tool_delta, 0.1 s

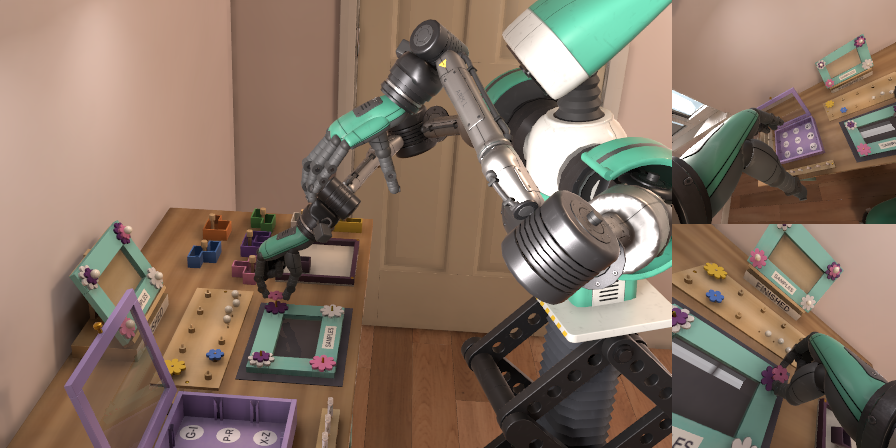R -93 768 1390, -4 100 -1, -100 -4 7, 11, tips 15 29 124, 15 65 125, 7 45 63, -10 43 56, -22 42 51. L 34 429 1082, 0 100 0, 99 0 15, 96, tips 15 12 123, 21 -106 124, 4 -106 125, -13 -107 122, -28 -104 102. Camera 1617, 1 41 91, 100 -2 0

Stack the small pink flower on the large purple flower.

R500500500500500500489t501507499i501493499m500500500r500500501l501500501 L500500500
